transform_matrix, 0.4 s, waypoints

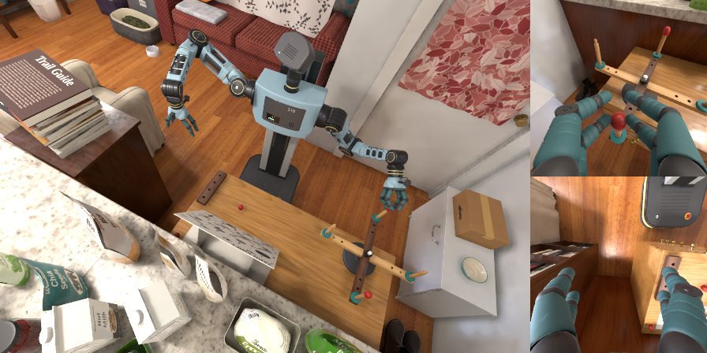R 322 -426 931, 0 0 -100, 0 100 0, 112, tips 19 -66 131, 19 66 131, -19 66 131, -19 -66 131. L 318 611 917, 77 31 -56, 37 -93 0, 17, tips 19 17 131, 19 -16 131, -19 -18 131, -19 17 131. Base. Camera 984 130 1831, -53 -9 -84, -35 93 12
right matrix: -1.000 0.001 -0.001 0.322 0.001 1.000 0.001 -0.426 0.001 0.001 -1.000 0.931; gripper: 0.112; thumb: 0.019 -0.066 0.131; index: 0.019 0.066 0.131; middle: -0.019 0.066 0.131; ring: -0.019 -0.066 0.131
left matrix: 0.518 0.371 0.770 0.318 0.211 -0.928 0.306 0.611 0.829 0.004 -0.560 0.917; gripper: 0.017; thumb: 0.019 0.017 0.131; index: 0.019 -0.016 0.131; middle: -0.019 -0.018 0.131; ring: -0.019 0.017 0.131
base: 0.000 0.000 0.000

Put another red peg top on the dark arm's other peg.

left matrix: 0.518 0.372 0.770 0.318 0.212 -0.928 0.306 0.611 0.829 0.005 -0.560 0.907; thumb: 0.019 0.018 0.131; index: 0.019 -0.017 0.131; middle: -0.019 -0.007 0.128; ring: -0.019 0.007 0.127
